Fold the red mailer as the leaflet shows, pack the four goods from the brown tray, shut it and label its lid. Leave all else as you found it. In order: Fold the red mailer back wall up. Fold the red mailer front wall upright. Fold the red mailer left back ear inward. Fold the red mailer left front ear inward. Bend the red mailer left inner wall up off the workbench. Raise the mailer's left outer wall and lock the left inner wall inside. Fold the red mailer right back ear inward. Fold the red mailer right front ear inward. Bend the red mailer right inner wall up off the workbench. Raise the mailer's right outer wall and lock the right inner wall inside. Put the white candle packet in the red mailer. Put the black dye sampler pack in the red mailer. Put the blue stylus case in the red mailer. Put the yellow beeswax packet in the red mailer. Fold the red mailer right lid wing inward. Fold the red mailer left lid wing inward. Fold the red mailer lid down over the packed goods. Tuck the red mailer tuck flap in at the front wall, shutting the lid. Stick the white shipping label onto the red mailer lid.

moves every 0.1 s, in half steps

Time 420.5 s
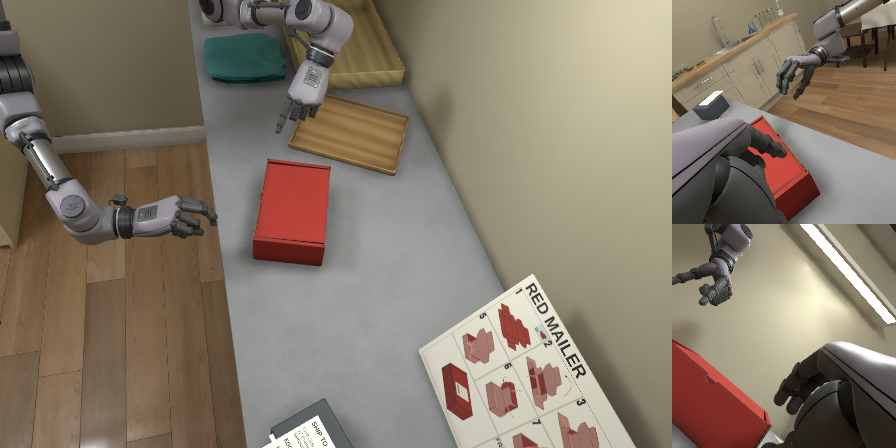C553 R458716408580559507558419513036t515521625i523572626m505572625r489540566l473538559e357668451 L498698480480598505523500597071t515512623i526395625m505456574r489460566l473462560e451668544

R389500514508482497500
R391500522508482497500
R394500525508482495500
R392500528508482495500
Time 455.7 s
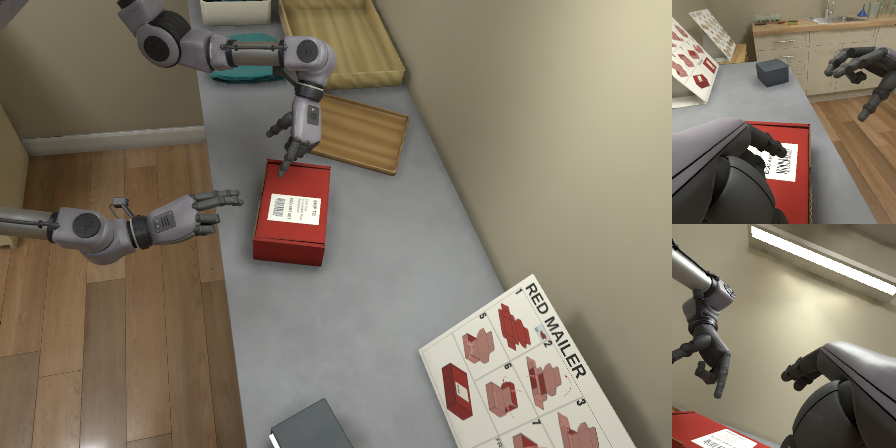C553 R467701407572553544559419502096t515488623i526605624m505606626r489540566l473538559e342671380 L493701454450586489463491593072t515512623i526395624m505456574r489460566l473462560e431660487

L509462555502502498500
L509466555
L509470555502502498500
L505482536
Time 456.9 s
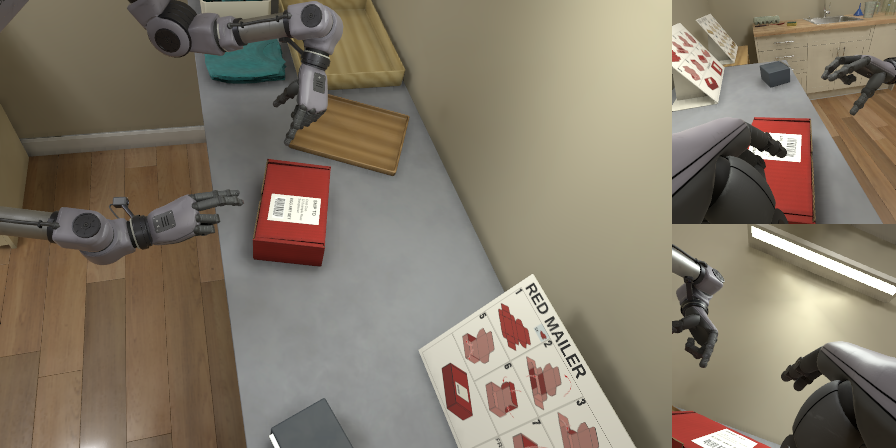C553 R467701407572553544559419502096t515488623i526605624m505606626r489540566l473538559e342671380 L496693468451587491464490593072t515512623i526395624m505456574r489460566l473462560e434660496

hold
hold
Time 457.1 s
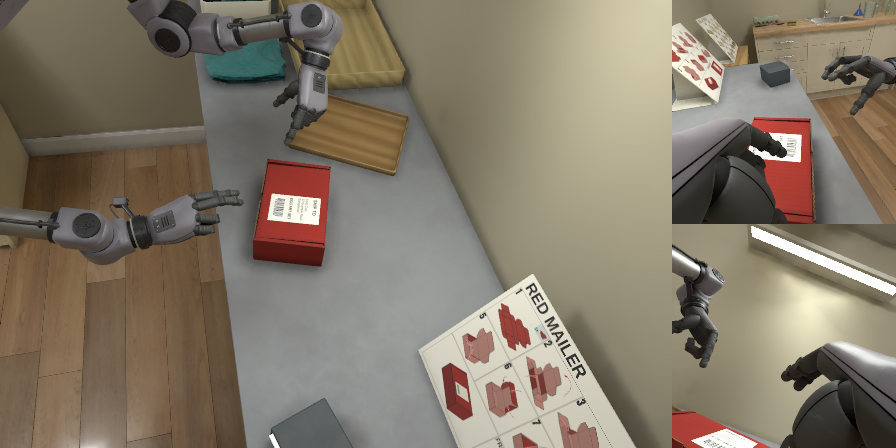C553 R467701407572553544559419502096t515488623i526605624m505606626r489540566l473538559e342671380 L496693468451587491464490593072t515512623i526395624m505456574r489460566l473462560e434660496

hold
hold
hold
hold
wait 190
done
